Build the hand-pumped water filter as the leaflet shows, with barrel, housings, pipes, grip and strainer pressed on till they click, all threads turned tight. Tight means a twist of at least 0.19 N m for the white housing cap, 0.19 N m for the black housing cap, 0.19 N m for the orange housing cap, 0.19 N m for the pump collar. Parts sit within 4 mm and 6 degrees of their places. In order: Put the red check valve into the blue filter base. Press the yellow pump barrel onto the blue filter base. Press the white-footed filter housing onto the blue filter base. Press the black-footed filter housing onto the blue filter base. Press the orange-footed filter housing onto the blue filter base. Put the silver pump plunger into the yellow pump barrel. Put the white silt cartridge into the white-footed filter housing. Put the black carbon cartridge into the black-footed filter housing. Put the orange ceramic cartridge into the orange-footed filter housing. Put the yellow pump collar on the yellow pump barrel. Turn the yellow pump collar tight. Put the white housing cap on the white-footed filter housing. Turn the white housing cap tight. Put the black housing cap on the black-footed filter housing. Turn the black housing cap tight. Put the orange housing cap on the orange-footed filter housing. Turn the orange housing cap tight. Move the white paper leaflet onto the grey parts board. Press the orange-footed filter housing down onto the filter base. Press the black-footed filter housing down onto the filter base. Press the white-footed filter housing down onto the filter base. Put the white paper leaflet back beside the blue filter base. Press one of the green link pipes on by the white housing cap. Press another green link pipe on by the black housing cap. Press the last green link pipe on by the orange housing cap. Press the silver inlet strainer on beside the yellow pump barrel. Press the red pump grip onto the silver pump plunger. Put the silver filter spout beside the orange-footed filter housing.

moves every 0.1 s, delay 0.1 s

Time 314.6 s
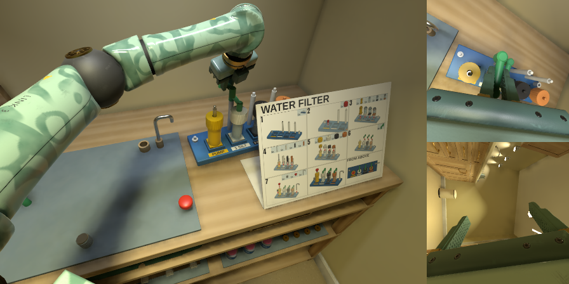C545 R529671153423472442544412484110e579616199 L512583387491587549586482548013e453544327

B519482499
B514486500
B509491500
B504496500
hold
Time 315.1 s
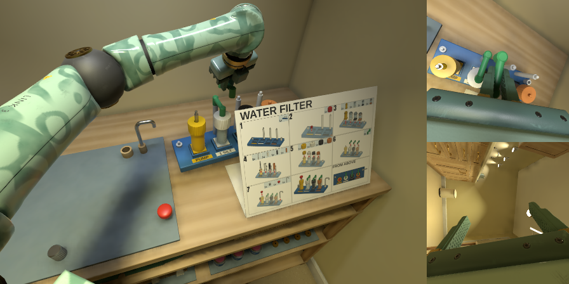C545 R529671153424472442544412485110e579616199 L512583387491587549586482548013e452544326

hold
hold
hold
L510504505500503500500
L520508509500506500500
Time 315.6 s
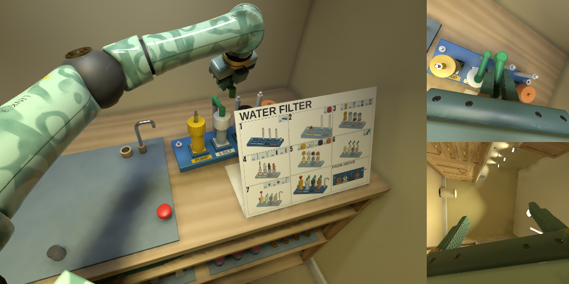C545 R529671153423472442544412484110e579616199 L512583387491587549586482548013e453544327

L526510512500508500500
L527510512501509500500
L523509510501507500500
L516507508501505500500
L509503504
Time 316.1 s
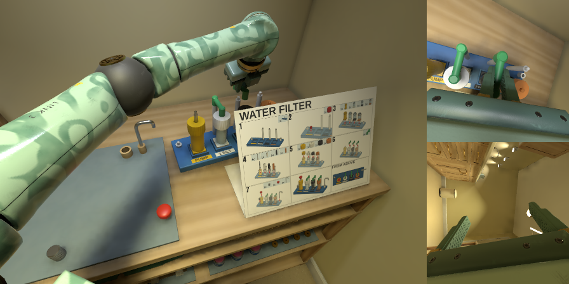C545 R529671153423472442544412484110e579616199 L525588393497587549591482537013e467546324

hold
L500499500
hold
L500501500
L499508500499501499500
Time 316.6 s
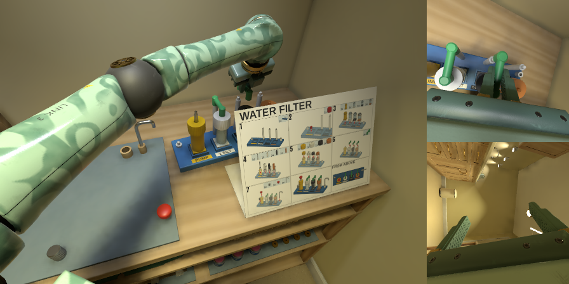C545 R529671153423472442544412484110e580616199 L527589394498587550592482534013e470546323

L499515499
L499514499
L500510500500500499500
L500507500
L499507499
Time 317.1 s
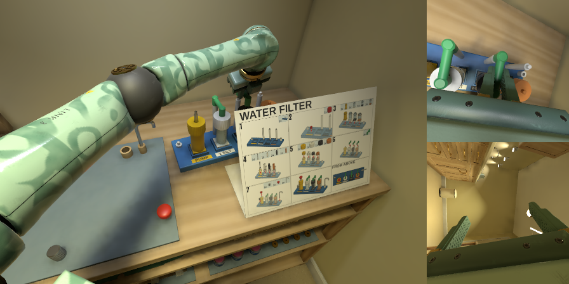C545 R529671153423472442544412484110e579616199 L527596394500587549592481534013e469549323

L500507499
L500507500
L500507500
L500507499
L500508499
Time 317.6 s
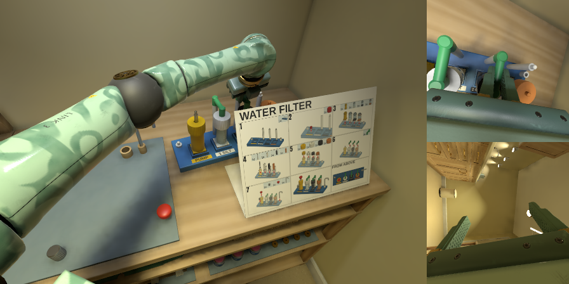C545 R529671153423472442544412484110e580616199 L527599394500587549592481534013e469551323

L500511499
L500512500
hold
hold
L500505500499500500500
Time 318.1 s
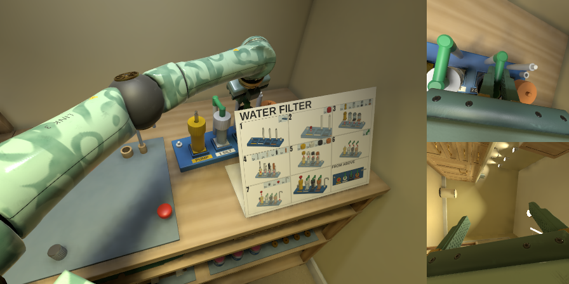C545 R529671153423472442544412484110e580617200 L527600394500586550592480534013e469552323

L500501500500500500512
L500500500
hold
L499498499
L499498499
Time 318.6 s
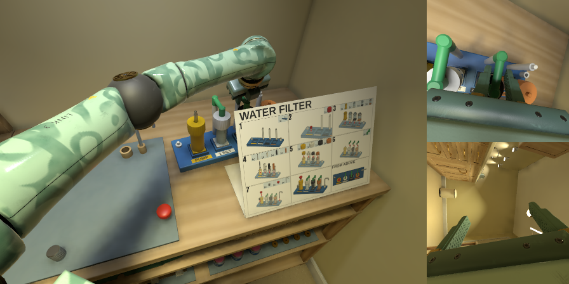C545 R529671153423472442544412484110e580616199 L527599394500587550592480534025e469552323

L500494497
L500487495
L497474495
L490466498499500500500
L469474500497498500500e472486508
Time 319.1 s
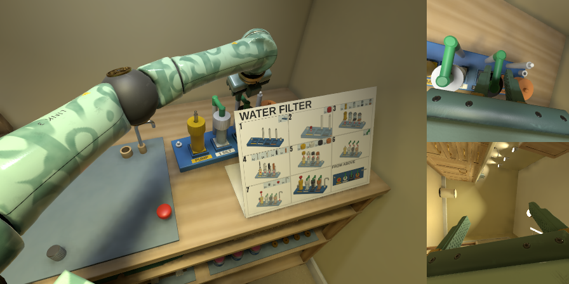C545 R529671153423472442544412484110e579616199 L526593392500586550592480534025e466549324

L449488499495497501504e454493509
L438498499494496502500e449500506
L436504498494496502500e449503502
L438508496494496501500e449504498
L437511495493496501500
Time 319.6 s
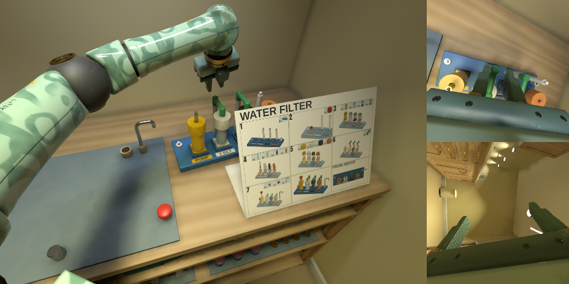C545 R529671153423472442544412484110e579617199 L497587392496590542590485540029e437547326

L437513494493496501500
L438514493494496501500
L439515492494496502500
L439515490493496501500
L439514489493496501500
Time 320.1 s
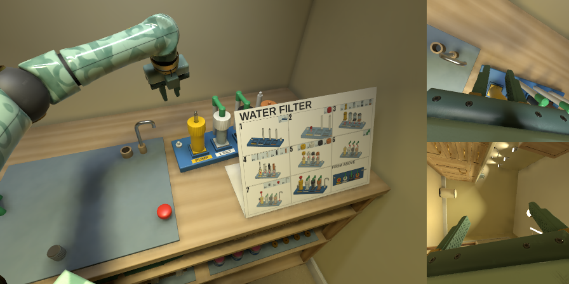C545 R529671153423472442544412484110e579617199 L466594389492594532587491548029e417549322

L440514489494496501500
L441517488494496501500
L443521487494496501500
L444524486494496501500
L445525485494496500500
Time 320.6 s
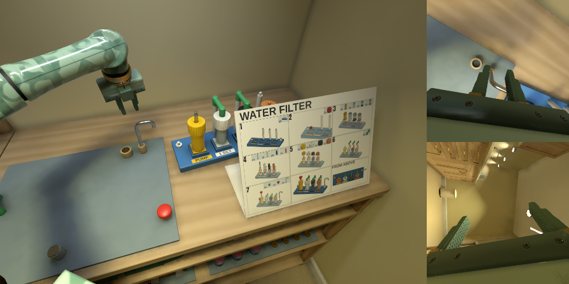C545 R529671153423472442544412484110e579617199 L430605382488597519583499555029e395552309

L446525484495496500500
L446525484495497501500
L448524484494497501500
L452522484495497500500
L461517486496497500500
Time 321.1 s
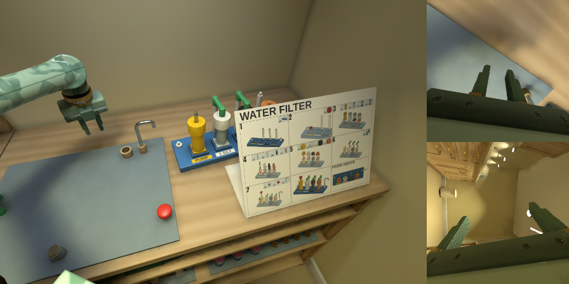C545 R529671153423472442544412484110e579617199 L403618374487599509580505560029e387553301

L471512489497498501500
L486507495
L496502499
hold
hold
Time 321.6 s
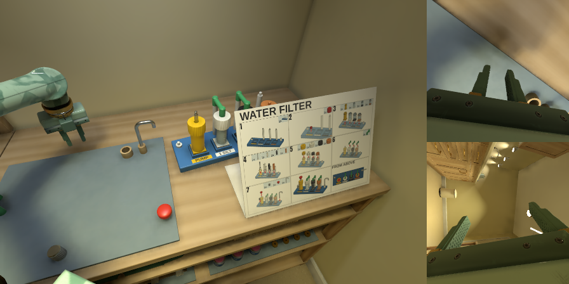C545 R529671153423472442544412484110e579617199 L390624370486599505578508562029e384554297

B496499500
B486494500
B472489500
B460485501
B455483501
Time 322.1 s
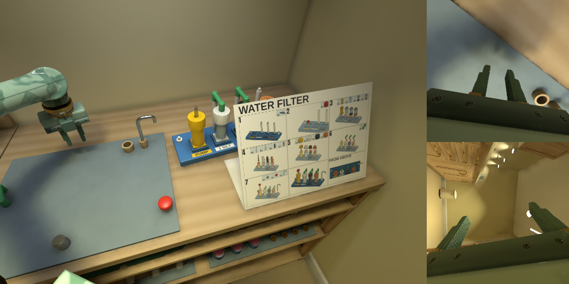C545 R529671153424472442544412485110e579617199 L390624370486599504578508562029e384554297

B458483501
B466486500
L501501502 B478491500
hold
hold
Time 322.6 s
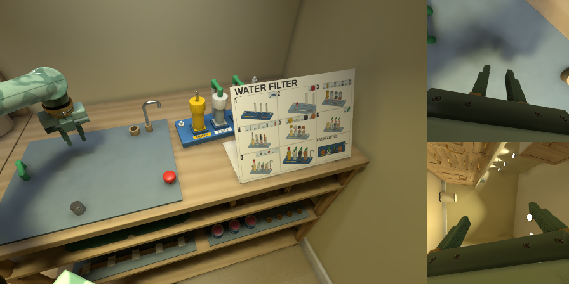C545 R529672153423472442544412484110e579617201 L390623370486599505578508562029e384554299

hold
hold
hold
hold
hold
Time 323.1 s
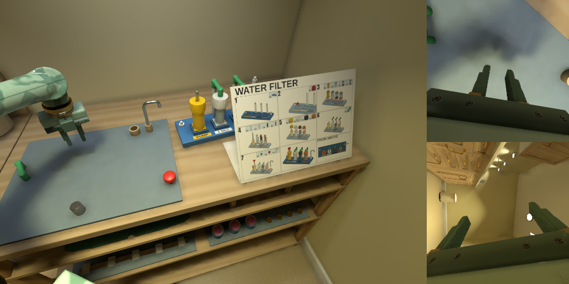C545 R529672153423472442544412484110e579617199 L390623370486599505578508562029e384554298

hold
hold
L487500493499499500500
L473501487497498500500
L458502481496497500500
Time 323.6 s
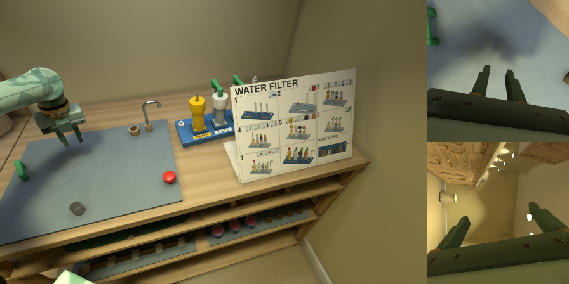C545 R529671153423472442544412484110e579617199 L386624368486599503577509563029e383553296

L448503476495496500500
L443503474494496499500
L443503474493496499500
L450505477494496500500
L461508481496497500500
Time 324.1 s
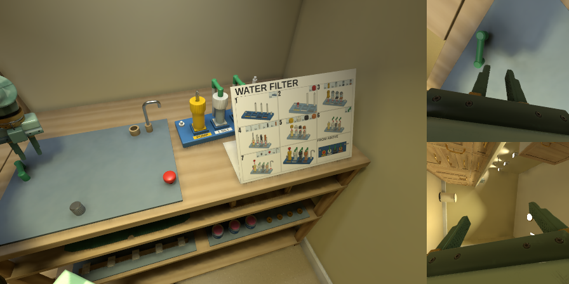C545 R529671153423472442544412484110e579617199 L358626355488599492573515567029e380552291

L475512488
L488515495499499501500
L496510498
L499503500
hold
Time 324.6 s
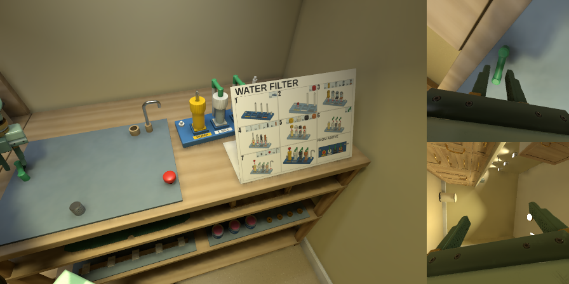C545 R529671153423472442544412485110e579617199 L348632351488599488571517568029e382555293

hold
hold
hold
L501500500
hold
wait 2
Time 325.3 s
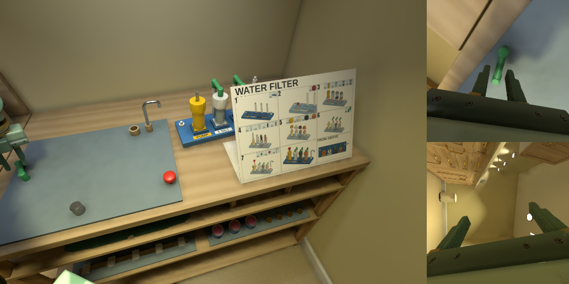C545 R529671153423472442544412484110e579617199 L348632351487599488571517568029e382555293

L501504501499500499500
L501508501
L500512501
L499513499
L499510498
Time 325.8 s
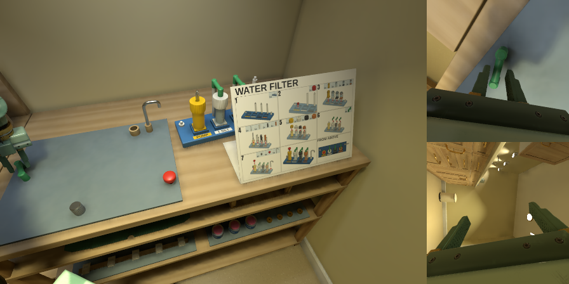C545 R529671153423472442544412484110e579617199 L348636351488599487571517568029e384558296

L499507499
hold
hold
hold
L500500500500500500477
L500500500
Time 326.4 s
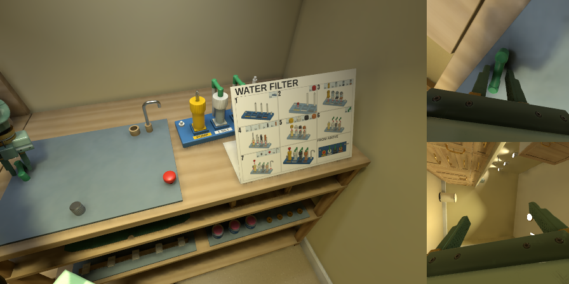C545 R529671153423472442544412484110e579617199 L348639351488599487571517568029e386560297

hold
hold
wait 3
L500489499
L500480499
L500484499
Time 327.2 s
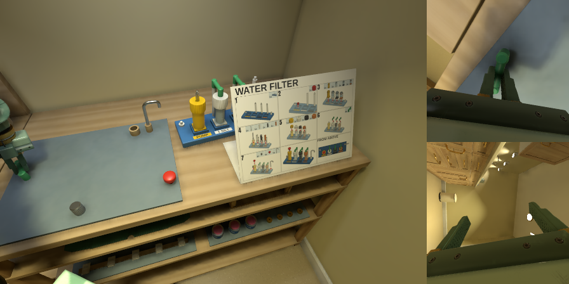C545 R529671153423472442544412485110e579617199 L348636351488598487571517568013e383557295

hold
hold
hold
hold
B503499500
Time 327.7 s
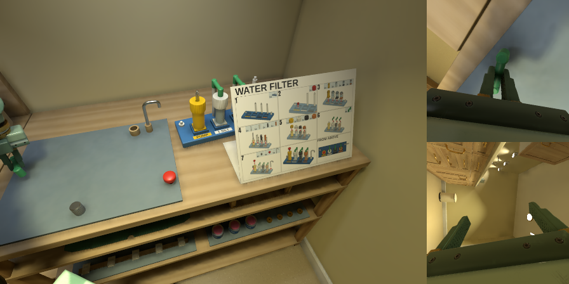C545 R529671153423472442544412484110e579617199 L348633351488599487571517568013e383557295

B507498500
B512497500
B517495500
B522494500
B525493500
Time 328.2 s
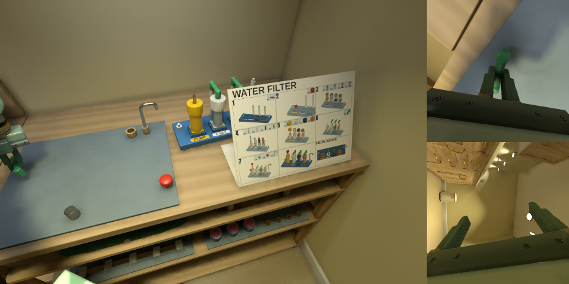C545 R529671153423472442544412484110e580617200 L348633351488599487571517568013e384557296

B528492500
B531491500
B534491500
B535490500
B535490500
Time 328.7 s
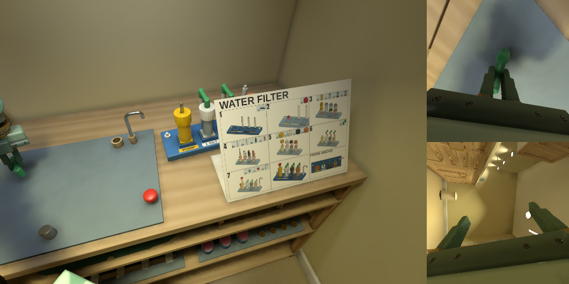C545 R529672153423472442544412484110e579617199 L348633351488599487571517568013e383557295

B535490499
B535490499
B533491500
B531491500
B528492500
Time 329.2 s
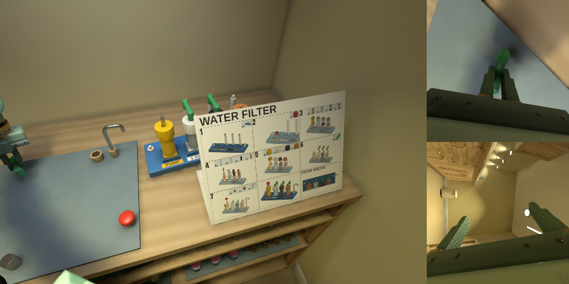C545 R529671153423472442544412485110e579617199 L348633351488598487571517568013e383557294

B524493500
B520494500
B516495500
B511497500
B506499500
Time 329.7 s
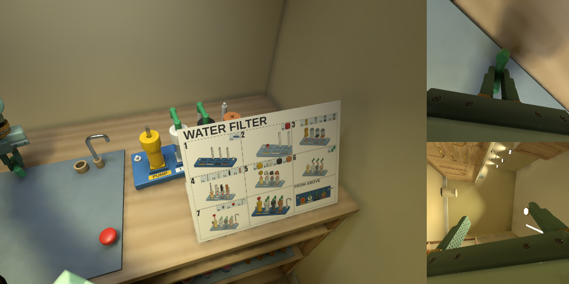C545 R529671153423472442544412485110e579617199 L348633351488598487571517568013e383557294

hold
hold
hold
hold
hold
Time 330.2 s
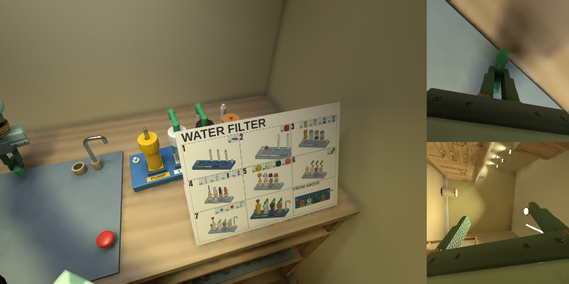C545 R529671153423472442544412484110e579617199 L348633351488599487571517568013e383557295

hold
L511495504500495500500
L523490510500489500500
L535485515500483500500
L544481518500478500500
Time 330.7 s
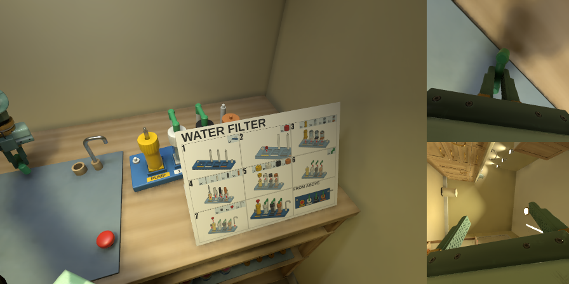C545 R529671153423472442544412484110e579617199 L353631353489599487565517574013e383556295

L550479519500476500500
L553478520500474500500
L554478519500473500500
L555479519500474499500
L555478518500474499500
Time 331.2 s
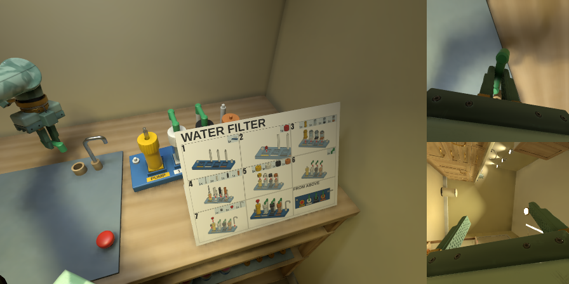C545 R529671153423472442544412484110e579617199 L380620363496598483525517595013e387554301

L555478517500473500500
L555478515500473500500
L555478514500473499500e517490516
L555478513500473499500e518488516
L556478513500473500500
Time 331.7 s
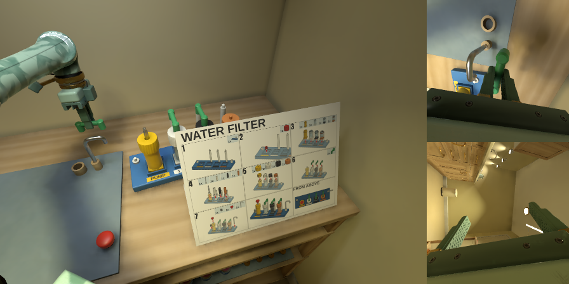C545 R529672153423472442544412484110e579617199 L411607373505598483476517596013e396551310

L557478512500473500500
L557478511500473499500
L556478509500473499500
L557477508500473500500
L557477508500473500500
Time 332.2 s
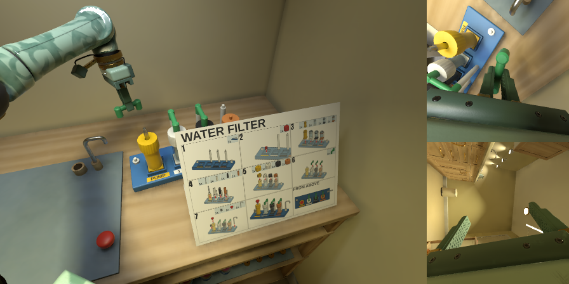C545 R529672153423472442544412485110e578617199 L442595379512598487432518571013e408545318

L557479507501473499500
L558485506501473499500
L560491505500472499500
L560495504500472500500
L561498502500472500500
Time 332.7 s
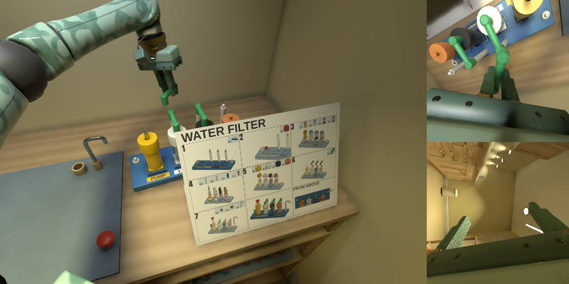C545 R529672153423472442544412484110e579617199 L474586382517598495406518528013e425539325

L560502501501472499500
L556505500501474499500e539496503
L547507499501478499500e534496501
L538508499500482499500
L527507499500487500500
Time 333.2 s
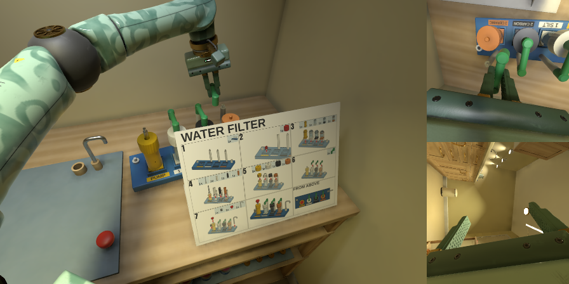C545 R529671153423472442544412485110e579617199 L506587382517598503404518480013e447536327

L518505499501491500500
L509503500
L502501500500499500500
hold
hold
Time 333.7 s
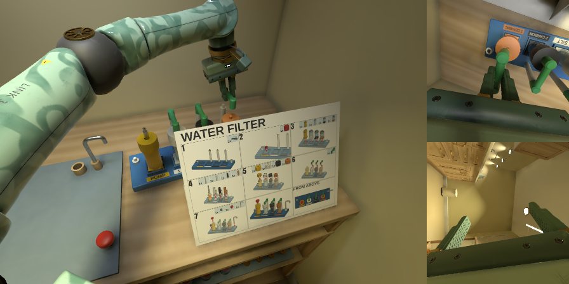C545 R529671153423472442544412484110e580616199 L515590382517598506408518466013e455537326

hold
hold
L499499499
hold
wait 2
L499509499500499499500
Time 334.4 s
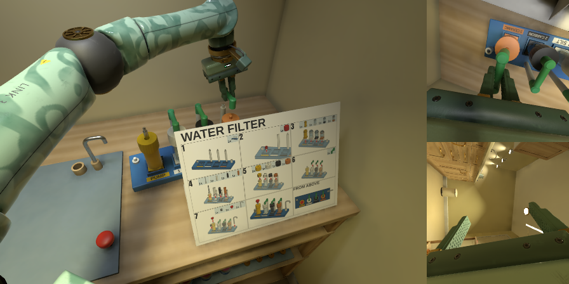C545 R529671153423472442544412484110e579617199 L514590382516598506408518466013e455537326

L498517499
L498515499500499499500
L499510499
L500507500
L500506500
